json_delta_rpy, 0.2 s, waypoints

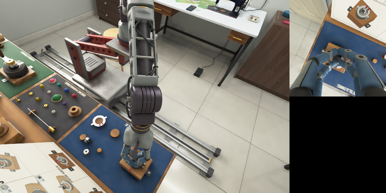R 804 -620 867, 15 -32 -94, -90 -43 0, 0, tips 18 -7 145, 18 7 145, -18 9 146, -18 -8 146. Camera 886 -767 1426, -30 56 -77, 82 56 9

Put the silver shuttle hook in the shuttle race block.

{"arm": {"position": {"x": 6.2, "y": -2.5, "z": -5.8}, "rotation": {"roll": -0.2, "pitch": -0.2, "yaw": -3.3}, "thumb": {"thumb_x": 0.0, "thumb_y": 1.6, "thumb_z": -0.6}, "index": {"index_x": 0.0, "index_y": -2.2, "index_z": -0.7}, "middle": {"middle_x": 0.0, "middle_y": -4.8, "middle_z": -2.1}, "ring": {"ring_x": 0.0, "ring_y": 4.8, "ring_z": -2.1}}}
